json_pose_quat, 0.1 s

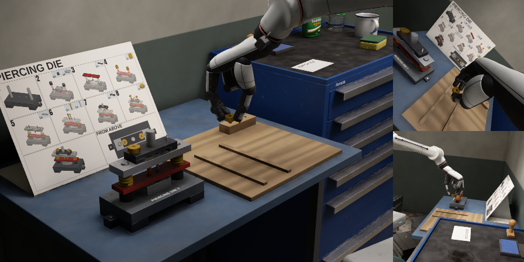R 527 232 161, 1 -2 -100, 88 48 0, 17, tips 21 47 176, 33 86 178, 9 84 178, -14 60 79, -31 59 72. Base. Camera -554 966 645, 80 -47 -38, -51 -86 -1
{"arm": {"position": [0.527, 0.232, 0.161], "rotation": [0.007, 0.512, 0.859, -0.006], "gripper": 0.017, "thumb": [0.021, 0.047, 0.176], "index": [0.033, 0.086, 0.178], "middle": [0.009, 0.084, 0.178], "ring": [-0.014, 0.060, 0.079], "little": [-0.031, 0.059, 0.072]}, "base": [0.000, 0.000, 0.000]}

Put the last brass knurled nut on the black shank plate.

{"arm": {"position": [0.519, 0.279, 0.176], "rotation": [0.002, 0.504, 0.864, -0.004], "gripper": 0.002, "thumb": [0.022, 0.055, 0.174], "index": [0.033, 0.082, 0.177], "middle": [0.008, 0.080, 0.176], "little": [-0.030, 0.059, 0.072]}}
